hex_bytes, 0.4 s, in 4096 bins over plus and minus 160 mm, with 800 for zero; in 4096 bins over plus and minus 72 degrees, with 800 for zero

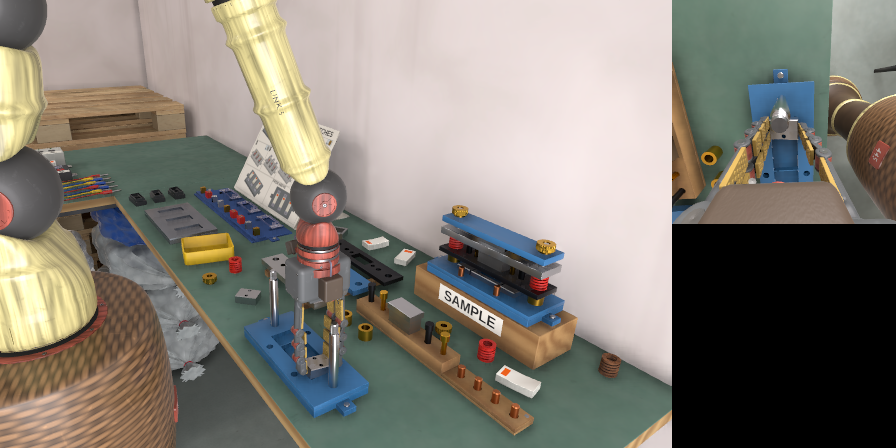R -21 521 689, 0 100 -1, -84 -1 -55, 46. Base. Camera 570, 1 38 92, 100 -2 0

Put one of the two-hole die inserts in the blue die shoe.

7FC7E17958238067FEBDF800800800
